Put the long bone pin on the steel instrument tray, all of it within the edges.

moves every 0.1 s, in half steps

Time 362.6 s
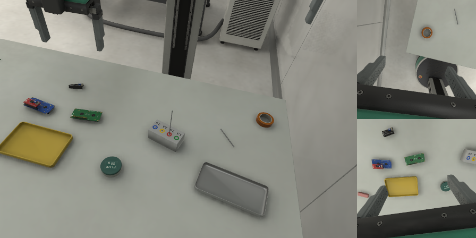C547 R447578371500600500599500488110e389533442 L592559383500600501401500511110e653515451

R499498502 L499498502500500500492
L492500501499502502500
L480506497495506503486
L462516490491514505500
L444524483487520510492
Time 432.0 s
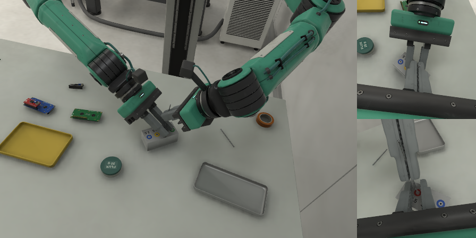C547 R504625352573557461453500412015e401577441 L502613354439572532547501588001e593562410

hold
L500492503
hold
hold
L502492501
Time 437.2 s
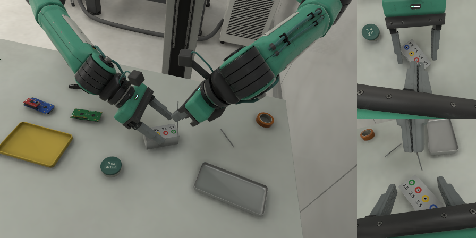C547 R503623353580558484480500402075e407581439 L509608350453585524548502588001e593552408

R501502506500462500500 L520498488490502484500
R502502504498462499500 L518498487490502484500
R502506504498462499500 L521498486488500483500
R502506504499466502500 L521498486488500483500
R500508503499472502500 L521498486490502484500
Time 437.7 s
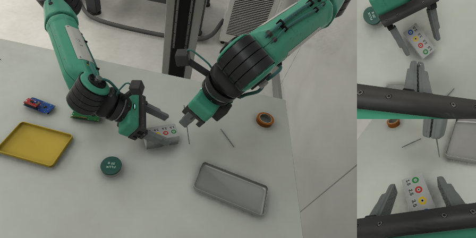C547 R503625354581557511514500401075e421581433 L514608345467593516550503587001e592547408

R500518503500480500500 L521500486490502484500
R499526504500488500500 L520502485491500483500
R499528504 L521502483491500483500
R499526504499498502460 L521500483490502484500
R499514504499498502460 L524502483490502484500
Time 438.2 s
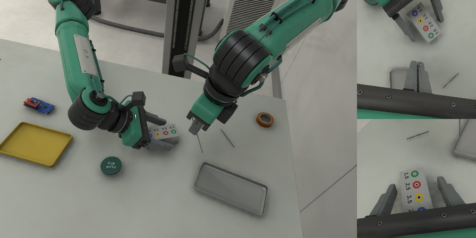C547 R503631354580557520524500403069e430581430 L520609340481598508551503586001e590544407

R500504503500500500460 L525504484490502484500
R500498503500500500460 L522504485490500484500
R500498503500502500490 L521504483488500483500e481490498
R500498503500506500490 L522506482488502483500
R500496500500512500490 L524504483490502484500
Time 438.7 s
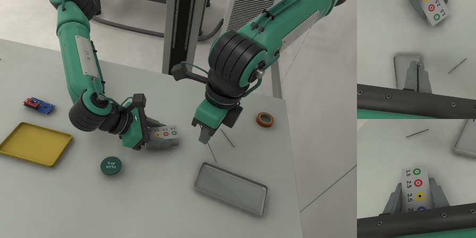C547 R503632354580558519523500403044e430581431 L526610335496600499553503585001e588541407

R500496500500520500500 L522508485490500484500
R503494500500530500500 L522506485490500484500
R504492501500536500500 L521508486491502483500
R507492501500538500500 L521508486491502483500
R508492499500538500500 L520510485488500483500
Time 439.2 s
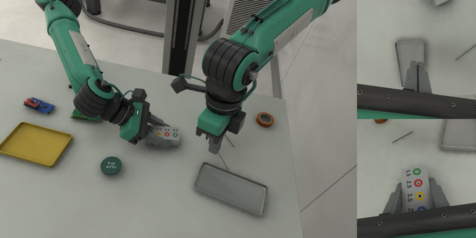C547 R505632353581558497496500400044e416585436 L532613331511599491554502584001e585540406

R508492499498538499500 L520510485488500483500
R507496501498538499500 L521510486490502484500e477500500
R506498502500538500500e468486508 L520510488490502484500
R504498501500534500500 L517510488490500484500
R501498498500530500500 L516512490490500484500
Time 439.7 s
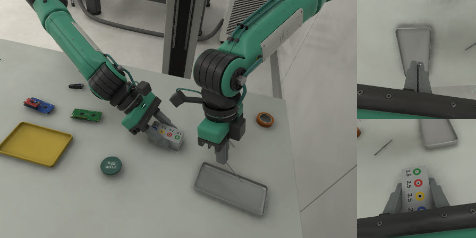C547 R506632353576558470463500407044e406582440 L537616326525595481555502584001e581539406

R500500500500522500500 L519514489490502484500
R499498502500514500500 L516514490490502484500
R500498503 L515516491490502484500
R500498503500502500516 L512516492488502483500
L512516494490500484500
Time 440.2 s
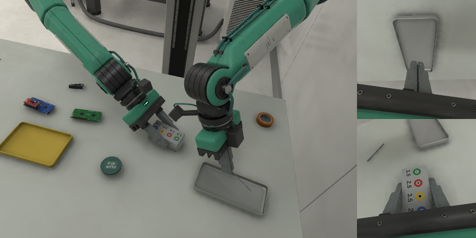C547 R506632352572557461453500412044e404579440 L541620323537589473556501583001e577541406

R500498503500500500520 L508516496490500484500
L508518496490500484500
R500498503 L507516498491502485500
R495490506 L506514499492502488500
R487478510 L504512501493502489500
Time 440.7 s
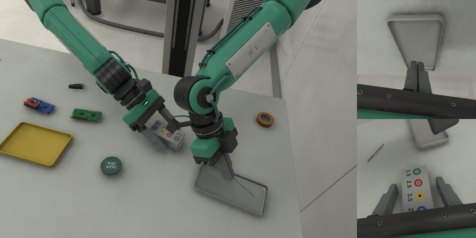C547 R506632352572557461453500412070e404579440 L543625322549580465557501582001e572544406

R473464517 L503510503495500491500
R460452524 L502506501495500493500
R448444530 L500504503497500495500
R441442535 L500502503
R445448533 L500500503498500499500
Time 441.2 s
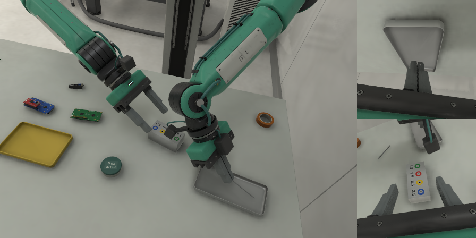C547 R495620358572557461452500412070e391572445 L543628321554575462558500582001e570546406

R455460528
R468472521
R479482514
R491492508
R499496504
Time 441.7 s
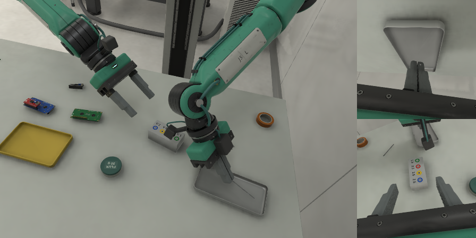C547 R487613363572557461453500412070e383568451 L543628321554575462558500582001e570546406

L503498503
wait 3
R503498503
hold
R504496501
R503496503
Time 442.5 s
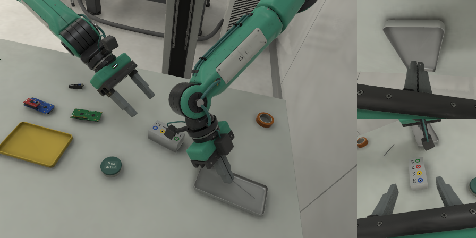C547 R487613363572557461453500412070e383568451 L543628321554575462558500582001e570546406

hold
L500498503
L500504503
L503516503503500503500
L505522504
L505522504
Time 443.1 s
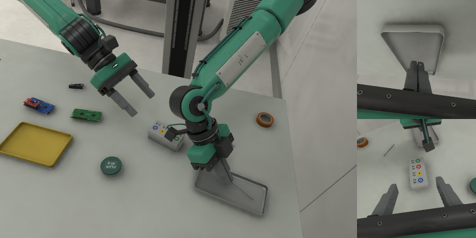C547 R487613363572557461453500412070e383568451 L543630321553576463557500582001e570549406

L502518504
L500512503
hold
L502500501
Le489504501
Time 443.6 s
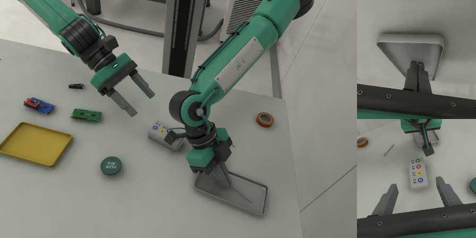C547 R487613363572557461453500412070e383568451 L543634321553576463558500582001e569551406

hold
R502498501
hold
L502498504500500500513
hold
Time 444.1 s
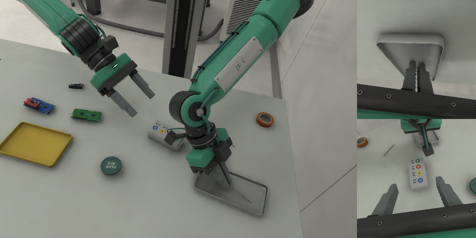C547 R487613363572557461453500412070e383568451 L543634322553576463558500582013e568550406

hold
hold
L502488501
L499472504
L496448512499500502526
